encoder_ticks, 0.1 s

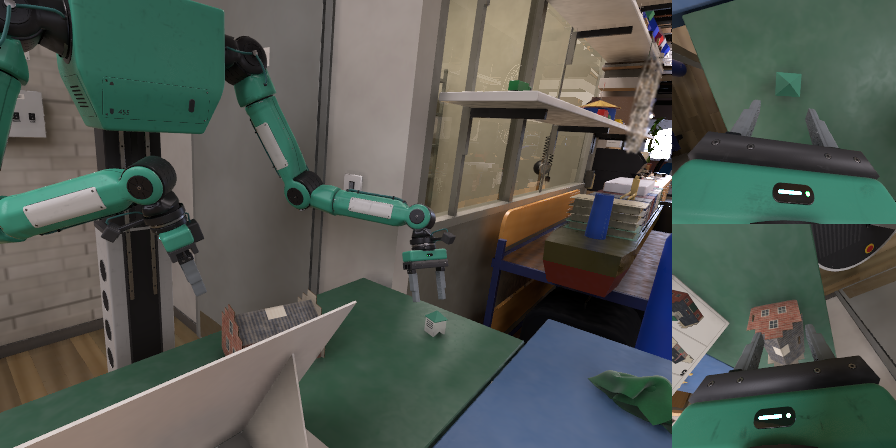R joints 10 20 -40 116 -148 92 -29, 417 -50 187, 7 32 -94, -98 21 0, 62. L joints 15 22 12 69 33 -72 -45, 610 491 80, 36 -15 -92, -40 -91 -1, 68. Torso joints 893. Base. Camera 1081 -341 488, -69 69 -24, 69 72 7
2159,2271,1598,3363,369,3098,1716,62,2215,2297,2180,2834,2426,1234,1540,68,893,0,0,2048

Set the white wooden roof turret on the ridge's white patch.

2159,2271,1598,3364,369,3098,1716,62,2262,2274,2165,2796,2380,1257,1601,68,893,0,0,2048
